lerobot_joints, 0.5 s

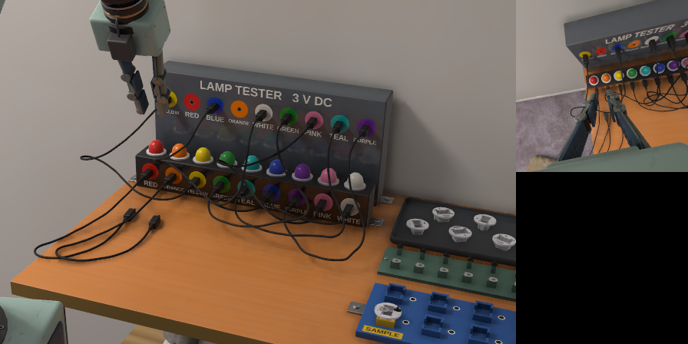R joints 15 37 16 92 -24 29 24, 684 -58 183, 42 -7 -90, -17 -99 0, 22. Torso joints 378. Camera -472 -319 610, 90 7 -42, 9 -100 2
{"j1.pos": 15.1, "j2.pos": 36.8, "j3.pos": 15.5, "j4.pos": 91.9, "j5.pos": -24.1, "j6.pos": 28.7, "j7.pos": 23.9, "grip.pos": 16, "t1.pos": 377.5}

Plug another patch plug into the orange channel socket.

{"j1.pos": 20.9, "j2.pos": 27.1, "j3.pos": 16.3, "j4.pos": 114.3, "j5.pos": -23.9, "j6.pos": 15.8, "j7.pos": 19.2, "grip.pos": 16, "t1.pos": 377.4}
